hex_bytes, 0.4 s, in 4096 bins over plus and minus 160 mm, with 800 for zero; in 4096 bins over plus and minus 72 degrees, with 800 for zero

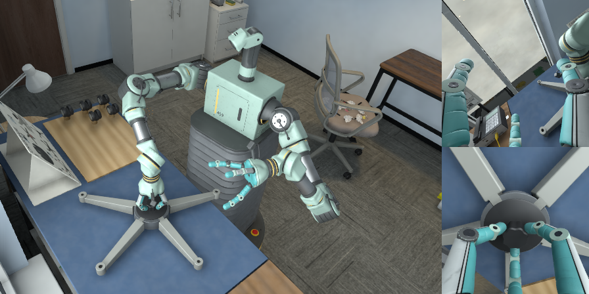R -132 1099 873, 0 100 0, -95 0 30, 36, tips 0 -26 146, 21 13 145, -23 12 145. L 105 805 749, -91 8 -40, -40 4 92, 142, tips 0 82 147, 71 -41 147, -71 -41 147. Base. Camera 1172, 8 66 75, 99 -12 0

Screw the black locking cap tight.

8087F97807FC7FF6EDB518007258428F588485C6ED8858667FD7FB804800800800000800800800800800800800800800800800800
